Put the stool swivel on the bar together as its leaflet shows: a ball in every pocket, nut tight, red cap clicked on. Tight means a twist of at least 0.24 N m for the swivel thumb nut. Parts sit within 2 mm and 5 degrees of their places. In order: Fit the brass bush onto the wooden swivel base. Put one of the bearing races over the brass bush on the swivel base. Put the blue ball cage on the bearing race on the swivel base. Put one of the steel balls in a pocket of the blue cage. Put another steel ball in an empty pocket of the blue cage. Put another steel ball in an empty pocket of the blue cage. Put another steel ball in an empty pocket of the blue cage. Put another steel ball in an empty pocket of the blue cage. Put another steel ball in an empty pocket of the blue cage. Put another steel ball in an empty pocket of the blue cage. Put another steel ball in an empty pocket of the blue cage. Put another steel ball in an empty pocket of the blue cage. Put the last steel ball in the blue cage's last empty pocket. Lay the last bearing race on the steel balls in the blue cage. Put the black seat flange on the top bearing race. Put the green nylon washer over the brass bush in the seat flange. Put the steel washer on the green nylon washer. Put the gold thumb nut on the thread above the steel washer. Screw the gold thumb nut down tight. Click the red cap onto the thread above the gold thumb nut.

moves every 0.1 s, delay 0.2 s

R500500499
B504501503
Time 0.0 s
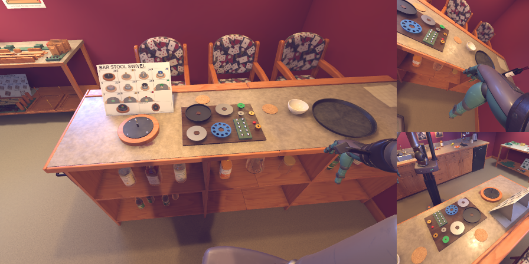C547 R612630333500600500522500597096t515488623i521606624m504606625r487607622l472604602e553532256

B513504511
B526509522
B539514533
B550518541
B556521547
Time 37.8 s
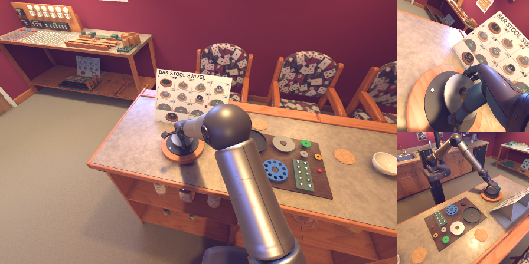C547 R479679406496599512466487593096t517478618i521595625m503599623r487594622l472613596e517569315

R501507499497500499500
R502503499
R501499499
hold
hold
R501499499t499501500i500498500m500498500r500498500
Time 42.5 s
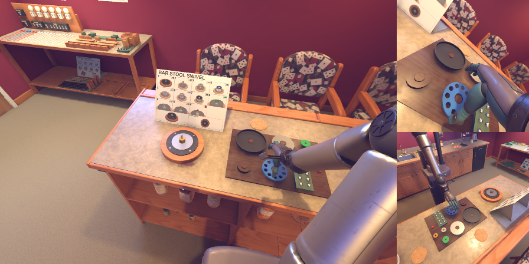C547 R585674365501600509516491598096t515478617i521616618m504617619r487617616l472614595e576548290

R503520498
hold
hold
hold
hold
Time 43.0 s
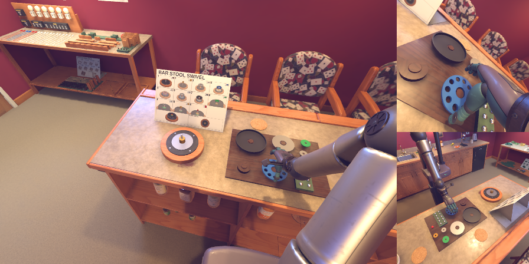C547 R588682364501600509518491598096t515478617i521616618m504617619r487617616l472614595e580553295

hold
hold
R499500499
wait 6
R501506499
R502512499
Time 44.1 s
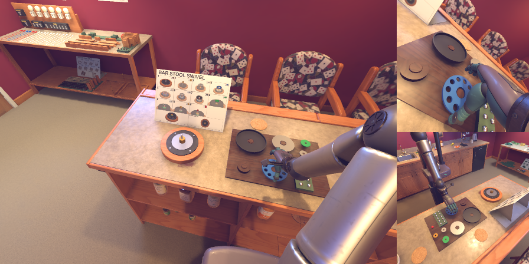C547 R588682364501600509517491598096t515478617i521616618m504617619r487617616l472614595e580553295

R502517500
R502515501
R501511503
R501505505
hold
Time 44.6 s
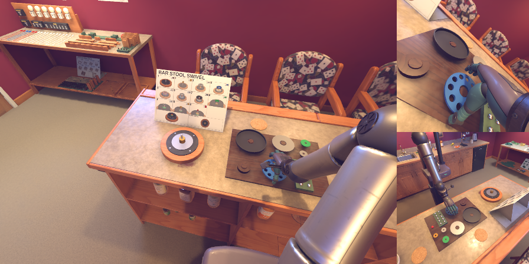C547 R588687364501600509518491598096t515478617i521616618m504617619r487617616l472614595e582556299

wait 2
Ri500498501m500498502r500498502
Ri501495502m499495501r499495502
Ri501495502m499495501r499495502
Ri501495502m499495501r499495502
Ri500495502m500495501r500495502
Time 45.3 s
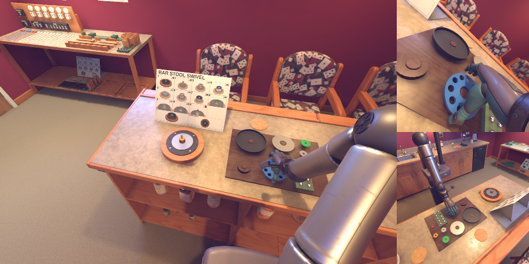C547 R589688366501600509517491598096t515478617i521614619m504615620r487615617l472614595e582558300

Ri500495502m500495501r500495502
Ri500495502m500495501r500495502
Ri500495502m500495501r500494501
Ri500495501m500495501r500494501
Ri500495501m500496501r500494501
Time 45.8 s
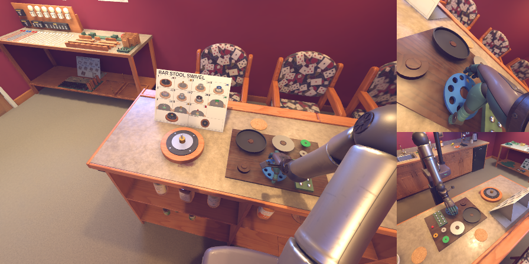C547 R589688366501600509517491598096t515478617i522606622m503607621r486607620l472614595e582558300

Ri499494501m500496501r500494501
Ri499494501m500496501r500494501
Rm500496501r500494501
R500498499i500494501m500496501r501494501
R500492499m501496501
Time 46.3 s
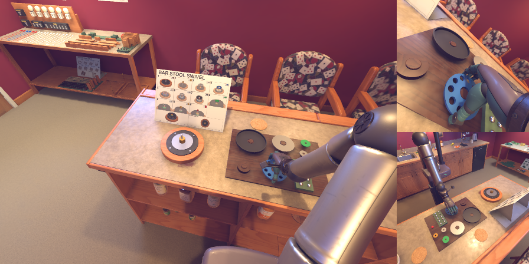C547 R589688366501600509517491598096t515478617i522599624m503600623r487598622l472614595e582558300

R500484499m501496501
R499474499
R497468499t498501501m500497500
R493469501500499500500
R486475504500497500500
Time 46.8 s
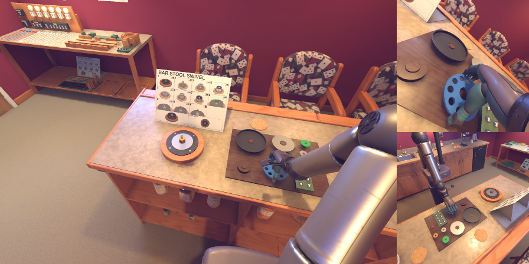C547 R588684366501600509517491598096t516477617i522596624m504597624r487595622l472614595e581555297

R474484509500495500500
R463489513500493500500
R451493517500491500500
R444493519500490500500
R439493520500489500500
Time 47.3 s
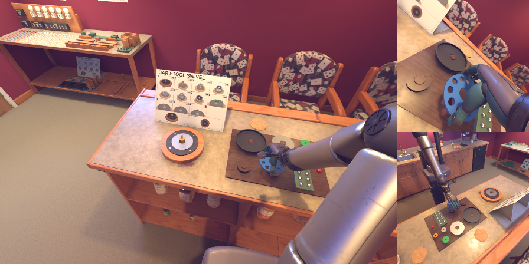C547 R580674369501600509513491599096t515476617i522596625m504597624r487595622l472614595e575549293

R439493520500489500500
R438493520500489500500
R439493520501489500500
R439493521501489500500
R439493520501489500500
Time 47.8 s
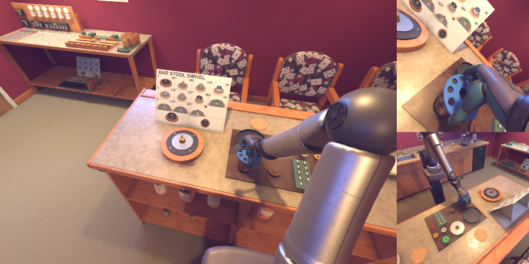C547 R555671378500600509496491600096t515476617i522596625m504597624r487595622l472614595e562548298

R438493521500489500500
R439493520500489500500
R439493520500489501500
R439493520500489501500
R439493520500489501500
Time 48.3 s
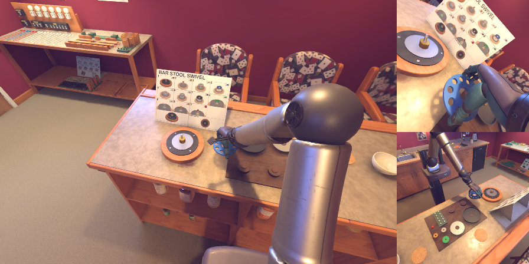C547 R528669388499600509480491598096t515476617i522596625m504597624r487595622l472614595e549550304

R439493520501489500500
R439493520501489500500
R440492520501489500500
R445493519500489500500
R452494516500491500500
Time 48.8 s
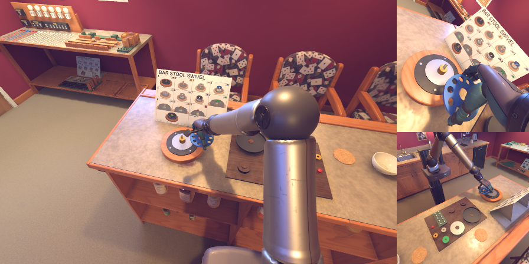C547 R501666397497600508464491593096t515476617i522596625m504597624r487595622l472614595e539556309

R463498512500493501500
R474503508501495501500
R486510504
R494515501
R499511500
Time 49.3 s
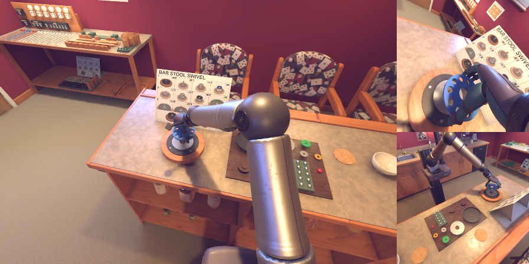C547 R481665405496600508452491587096t515476617i522596625m504597624r487595622l472614595e533563315

R500506499
hold
hold
hold
R501499498
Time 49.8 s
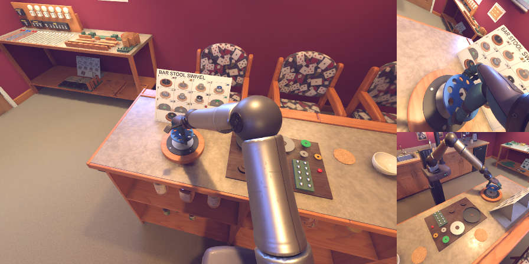C547 R479670405495600508451491587096t515476617i522596625m504597624r487595622l472614595e532566318

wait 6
R502498498
hold
hold
hold
R500508500
R500517501500499499500
R500523501
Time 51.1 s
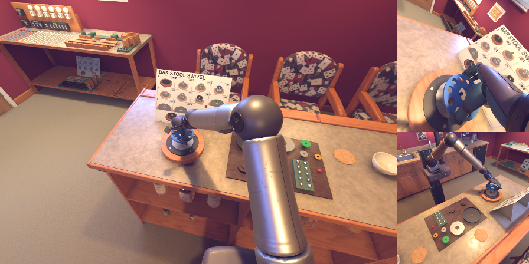C547 R479670405495600508451491587096t515476617i522596625m504597624r487595622l472614595e532566318

R500521500
R500517499501499500500
R501515499
R501514499
R501514499
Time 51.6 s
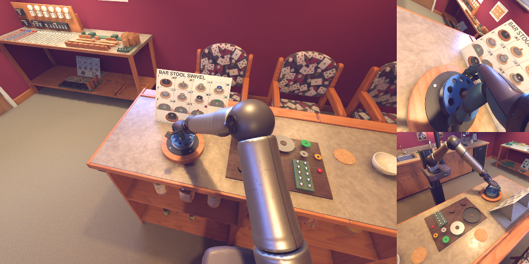C547 R479679406496600508450491586096t515476617i522596625m504597624r487595622l472614595e530571321

R501510498
hold
hold
hold
R501499499t499501500i500498500m500499500r500499500
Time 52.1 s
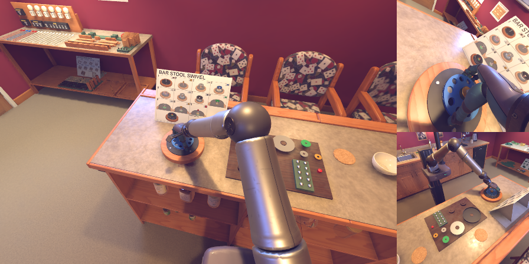C547 R479683406496600508450491586096t515476617i522596625m504597624r487595622l472614595e530574323

Rt501500500i500499500m500499500r500499500
Rt499498499i500502500m500502500r500502500l500502498
Rt502495497i500504500m500504500r500504500l500504496
Rt502492494i500514498m500517497r500516496l499506494
Rt499491491i499521492m500520494r500520493l498509491
Rt498497497i499515493m500515495l499504496
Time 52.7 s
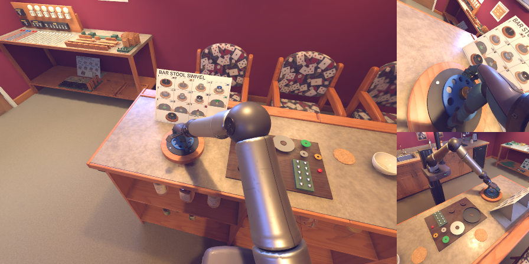C547 R479683406496600508450491586096t516472615i522600624m504600624r487598622l472615594e530574323

Rt498505502i499506495m500506497r500508496l501500500
R501493499t499508506i500502497l501495505
R501484499t500507506l501495505
R501476499t502504504
R501475498t501502502
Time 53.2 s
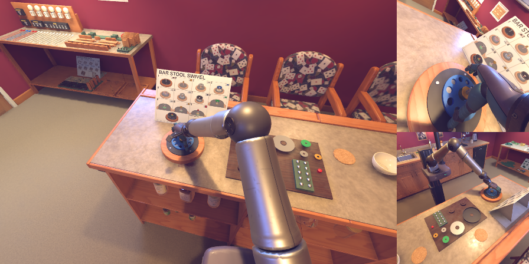C547 R479682406496600508450491586096t515472614i521616618m504618619r487617615l472617592e530574323

R500480498t499501500
Rt499502500
Rt499501500
hold
R501499499
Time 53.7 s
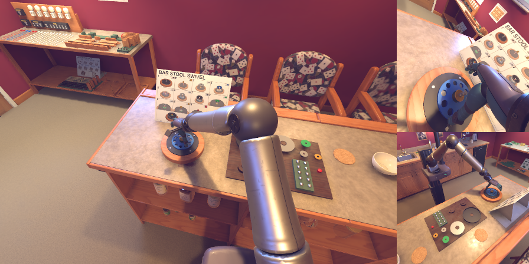C547 R479675406496600508450491586096t515476617i521617617m504618619r487617615l472615595e531569320

hold
Ri500500501
Rt500502502i501497503m501498502r500492502l500498501
Rt500506504i502492505m501494504r500461502l501479511
Rt502510505i502490505m502491505r502429477l504444506
Rt500509504i502492504m502491505r502437456l507430479
Rr503465451l505450457
Rl504480462
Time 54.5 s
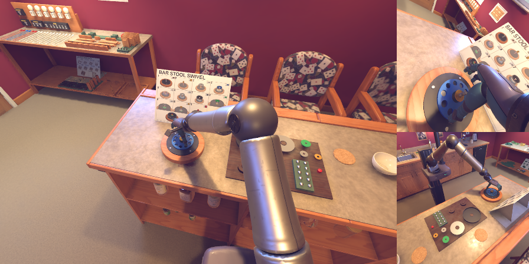C547 R479675406496600508450491586096t515482620i523610622m505612622r487575615l473590606e531569320

Rl501497483
Rl501500496
Rl500500498
hold
Rl500500498
hold
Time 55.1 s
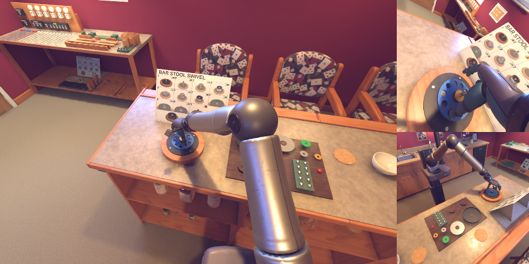C547 R479675406496600508450491586096t515487623i524606624m506607625r490540566l478539562e531569320

Rl501500498
hold
Rl500500499
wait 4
R501497498t500503501i500498501m500498500
R501487498t500517502i500484501m500488500
R503476498500501500500m500488500
R508472497500502500500t500513501m500488500
R515476496500504500500t500509500i500490500m500488500
R526485493499507500500t500510499i500487500m500488500
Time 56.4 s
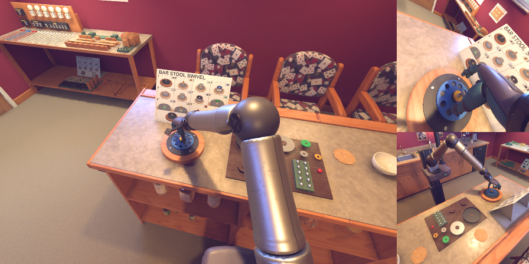C547 R479671406496600508450491586079t515501625i524592626m506597625r490540566l478539560e532567318

R537492491499511500500t500511499i500488500m500488500
R550498488499515501500t500511500i500488500m500488500
R559501486499517501500t500510500i500488500m500488500
R565502485499519500500t500509500i500489500m500488500
R567502484499519500500t500509500i500494500m500495500
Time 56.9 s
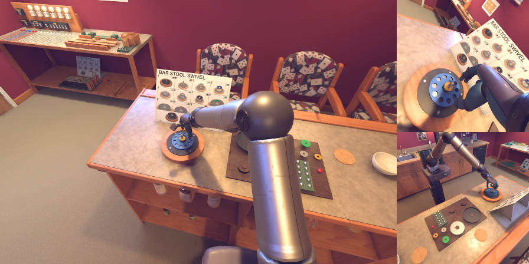C547 R491665403497600508461491592047t515516624i524576625m506579626r490540566l478539560e533559312

R567502484499519500500t500503500i500497500m500494500
R567502484499519500500t500503500
R567502484498520500500i500498499m500498499
R566502484498520500500t501507499i499497499m500497499r500500498l501500498
R566502484499520500500t500502500i500499500r500500499l501500500
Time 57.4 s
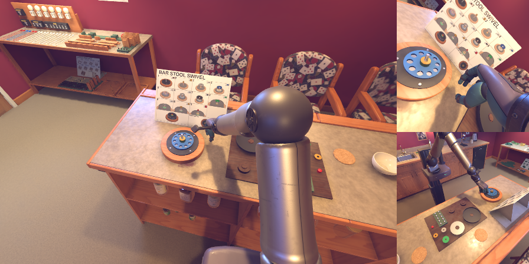C547 R519666397498600507489492599025t515526624i524565626m506567626r490540566l478539560e536553306

R567503484499519500500t501506499i499498500m500496500r500500498l501500499
R567503484499519500500t500498501i500502501m500501501r500500501l500500501
R568502484498519500500t500498500
R567502484499519500500
R567502484499519500500
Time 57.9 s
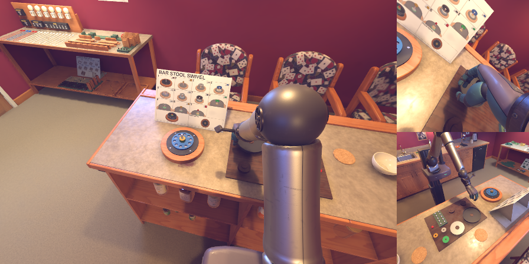C547 R548668390499600506518495598017t515531624i523563625m506563625r490540565l479539559e538550303

R566502484499520500500
R567502484498520500500
R567502484498519500500
R567503484499519500500
R567503484499519500500
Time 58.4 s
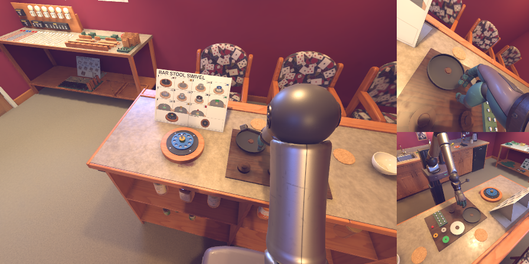C547 R577669383500600504546497588022t515528624i523565626m506565626r490540566l479539560e543551304

R567503484499520500500
R566502485499520500500
R564503484499519500500
R558502486499517500500
R550504488499514500500
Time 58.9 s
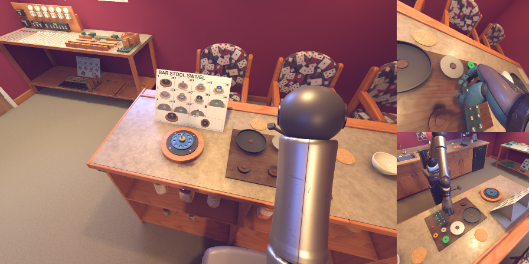C547 R606671377500600502570499571022t515528624i523565626m506565626r490540566l479539560e550554309

R536510491499511500500
R525516493500507500500
R513521496500504500500
R507522498
R502516499
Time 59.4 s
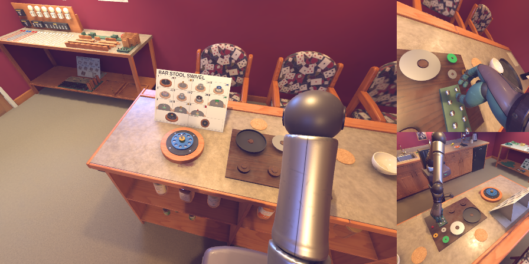C547 R626674372500600500583500555022t515528624i523565626m506565626r490540566l479539560e556561314

hold
hold
hold
hold
hold
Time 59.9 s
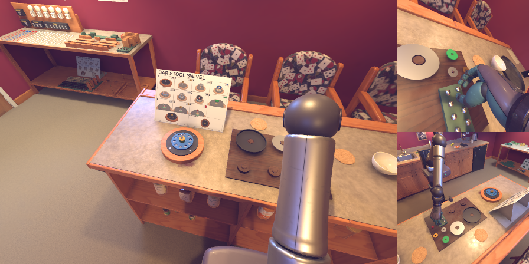C547 R628680372500600500584500554022t515528624i523565626m506565626r490540566l479539560e558564317

R499500499
hold
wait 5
R502505501
R504510502
R504515502
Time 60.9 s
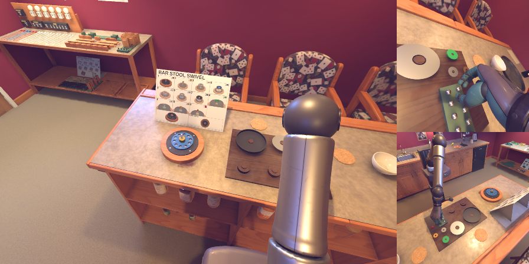C547 R628680372500600500584500554022t515528624i523565626m506565626r490540566l479539560e558565317

R503513501
R501509499
hold
hold
R499500499
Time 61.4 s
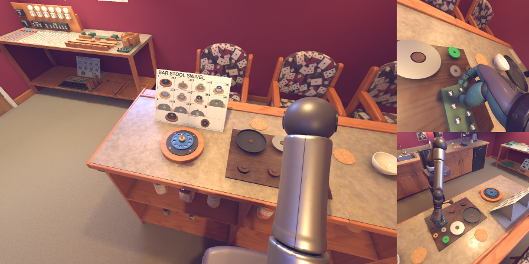C547 R629686373500600500584500554022t515528624i523565626m506565626r490540566l479539560e560568319

hold
Rt500505501i500494500m500494500
hold
Rt500505500i500496500m500494500
Rt500506499i500500499m500495499
Rt500507498i500496499m500497499r500500499
